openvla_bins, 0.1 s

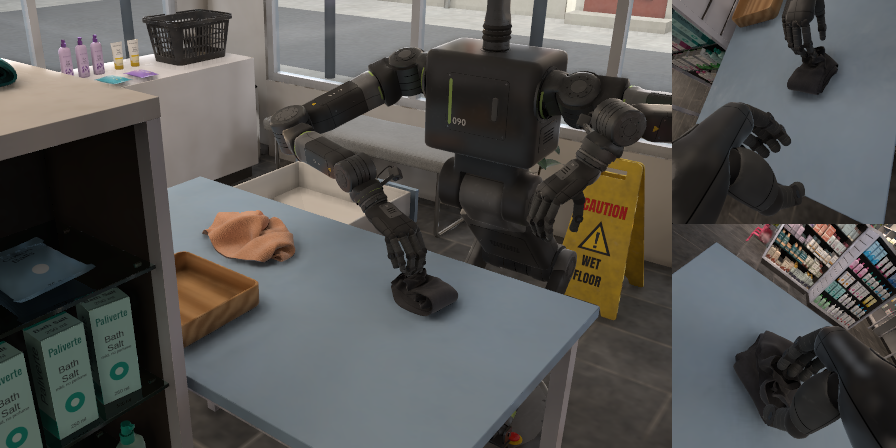R 147 85 1511, 14 95 27, 66 12 -75, 43, tips 15 18 124, 21 76 126, 4 76 125, -13 77 122, -28 79 110. L 416 8 1359, 14 90 42, 98 -17 4, 44, tips 15 -17 124, 21 -76 125, 4 -76 125, -13 -76 122, -27 -79 109. Base. Camera 1557, 0 -91 -41

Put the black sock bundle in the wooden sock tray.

131 129 124 129 131 130 169 128 128 128 128 128 128 128 129 128 128 129 128 128 129 128 128 128 128 128 128 128 118 128 128 128 128 128 128 128 128 128 128 128 128 128 128 128 128 128 128
